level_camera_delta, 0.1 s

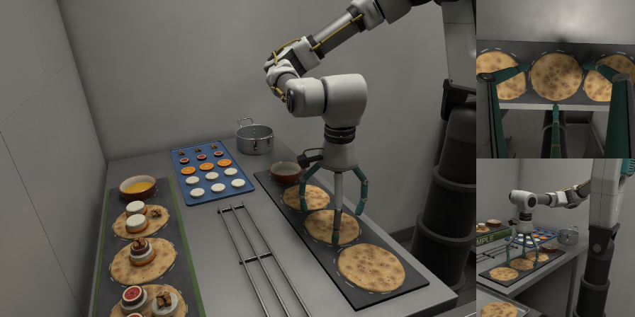R 185 466 580, 0 100 0, 19 0 98, 127, tips 0 -69 199, 62 35 200, -60 35 199. Base. Camera 499, -3 45 89, 100 7 0

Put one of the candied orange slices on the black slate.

R500498500500500500510t500495500i503502500m495502500 B500500500
